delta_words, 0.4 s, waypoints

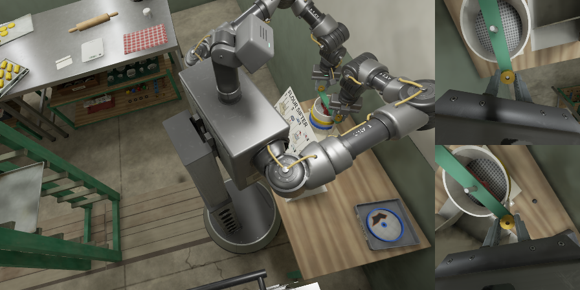R 373 946 605, 0 100 0, 96 0 -29, 29. L 334 945 771, 0 100 0, -97 0 23, 29. Base. Camera 1154, -13 87 47, 99 15 0

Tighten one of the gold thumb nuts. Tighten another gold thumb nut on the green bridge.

R right 1 cw 26 open 15 L right 1 down 1 near 2 cw 26 open 15 B500500500
